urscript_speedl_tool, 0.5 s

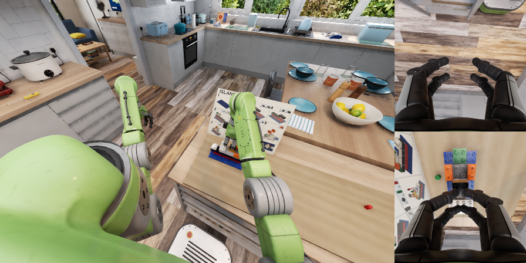R 169 546 400, 1 100 0, -43 0 -91, 7, tips 19 -9 146, 18 14 146, -18 6 146, -18 -5 145. L -294 535 497, 0 100 0, -42 0 -91, 43, tips 18 30 146, 18 -29 146, -18 -30 146, -18 30 147. Base. Camera 681, 0 75 66, 100 0 0

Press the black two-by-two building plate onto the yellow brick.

speedl(in_tool([0.000, -0.001, -0.008, 0.00, 0.00, 0.00]), a=5) # right
rq_move(177) # right
set_thumb([0.000, -0.064, 0.013]) # right
set_index([0.000, 0.070, 0.020]) # right
set_middle([0.000, 0.074, 0.021]) # right
set_ring([0.000, -0.075, 0.021]) # right
speedl(in_tool([0.000, 0.000, 0.000, 0.00, 0.00, 0.00]), a=5) # left
rq_move(167) # left
set_thumb([0.000, 0.000, 0.000]) # left
set_index([0.000, 0.000, 0.000]) # left
set_middle([0.000, 0.000, 0.000]) # left
set_ring([0.000, 0.000, 0.000]) # left
set_base([0.000, 0.000, 0.000])
